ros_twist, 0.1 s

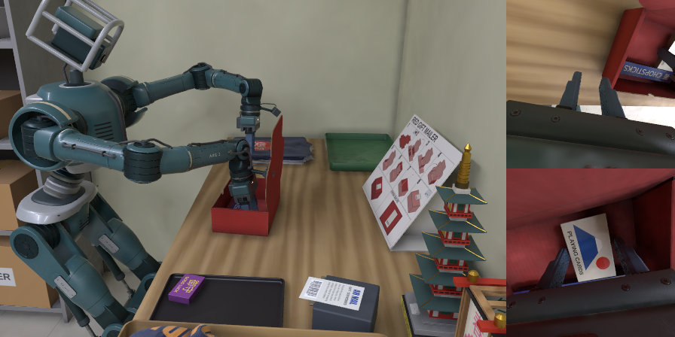R 562 -52 20, 21 0 -98, -2 -100 0, 68. L 512 188 143, 1 -15 -99, 2 -99 15, 28. Base. Camera 785 -1233 617, -17 92 -35, 98 18 -1

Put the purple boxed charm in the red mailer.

right_twist: {linear: {x: -0.001, y: -0.001, z: 0.061}, angular: {x: 0.00, y: 0.00, z: 0.00}}
right_gripper: {position: 0.068}
left_twist: {linear: {x: 0.000, y: 0.000, z: 0.000}, angular: {x: 0.00, y: 0.00, z: 0.00}}
left_gripper: {position: 0.028}
cmd_vel: {linear: {x: 0.000, y: 0.000}, angular: {z: 0.00}}
